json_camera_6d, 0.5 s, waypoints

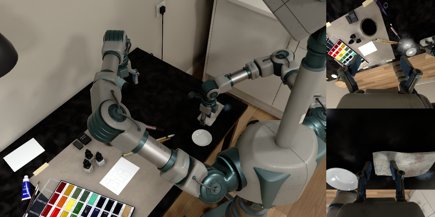R 209 52 1494, 1 63 78, 56 -65 52, 49. L -155 -83 1162, 0 64 77, 88 -36 30, 96. Camera 1197, 0 -64 -77
{"right": {"position": [0.209, 0.052, 1.494], "rotation": [-0.830, -0.429, 0.356, 0.557, -0.648, 0.519], "gripper": 0.049}, "left": {"position": [-0.155, -0.083, 1.162], "rotation": [-0.467, -0.681, 0.563, 0.884, -0.359, 0.300], "gripper": 0.096}}

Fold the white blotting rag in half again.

{"right": {"position": [0.213, 0.048, 1.499], "rotation": [-0.831, -0.427, 0.357, 0.556, -0.644, 0.525], "gripper": 0.025}, "left": {"position": [-0.156, -0.083, 1.163], "rotation": [-0.467, -0.681, 0.564, 0.884, -0.358, 0.300], "gripper": 0.096}}
